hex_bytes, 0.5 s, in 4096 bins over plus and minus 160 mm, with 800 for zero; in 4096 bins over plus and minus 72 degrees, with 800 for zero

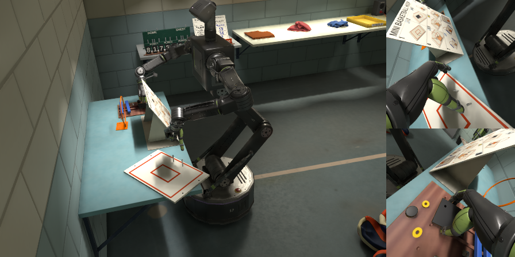R -370 985 2031, -1 100 0, 27 1 -96, 69, tips 15 4 125, 24 88 125, 6 89 125, -10 40 58, -22 40 52. L -130 904 1389, 4 100 -8, 42 -9 -91, 96, tips 16 12 123, 24 -106 124, 6 -106 125, -10 -40 66, -21 -39 59. Base. Camera 1724, -3 51 86, 100 6 0

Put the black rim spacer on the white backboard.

7AB77249D8317A17A16FE8008008008008008008008008008028127F47F88157ED800800800800800800000800800800800800800800800800800800800800800800800800800
